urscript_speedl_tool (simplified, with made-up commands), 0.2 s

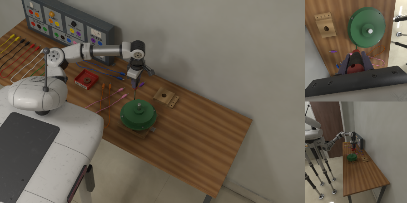R 27 1352 1188, 0 100 0, -41 0 -91, 33. Base. Camera 1569, 6 78 62, 100 -8 0

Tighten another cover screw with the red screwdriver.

speedl(in_tool([0.001, 0.004, 0.000, 0.02, -0.01, 1.73]), a=5)
rq_move(252)
set_base([0.000, 0.000, 0.00])
